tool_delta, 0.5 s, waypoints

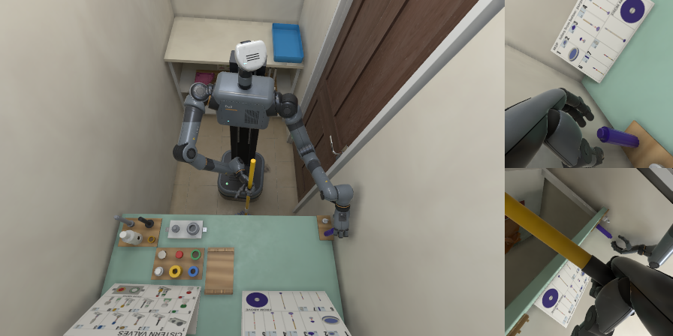R 38 1158 370, -22 0 -97, 97 -2 -22, 32, tips 17 -10 123, 24 38 69, 6 39 66, -13 36 60. L 493 1068 205, 28 96 -8, 12 5 99, 45, tips 17 -16 123, 26 -77 124, 6 -77 125, -15 -77 121. Base. Camera 2051, 6 90 44, 100 -6 0

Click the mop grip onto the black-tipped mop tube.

R513500500500501500501t500500500i500499501m500502497r500503498 L500500500500500500501t500500500i500500500r500500500 B500500500
